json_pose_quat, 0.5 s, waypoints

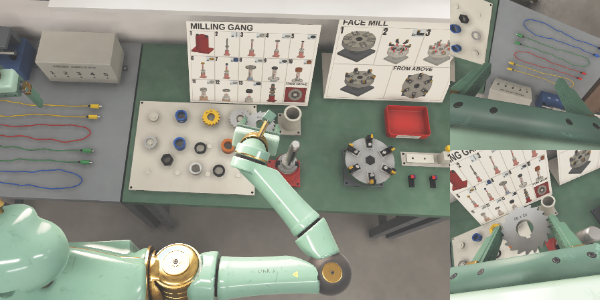R 440 -456 294, 69 -22 -69, -30 -95 0, 78. L 481 156 415, 0 0 -100, 0 100 0, 110. Base. Camera 11 -350 1301, 34 0 -94, -5 -100 -1
{"right": {"position": [0.440, -0.456, 0.294], "rotation": [0.059, 0.907, -0.141, 0.391], "gripper": 0.078}, "left": {"position": [0.481, 0.156, 0.415], "rotation": [0.001, 0.001, -1.000, 0.000], "gripper": 0.110}, "base": [0.000, 0.000, 0.000]}

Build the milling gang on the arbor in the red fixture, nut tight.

{"right": {"position": [0.383, -0.549, 0.300], "rotation": [0.055, 0.910, -0.126, 0.391], "gripper": 0.068}}
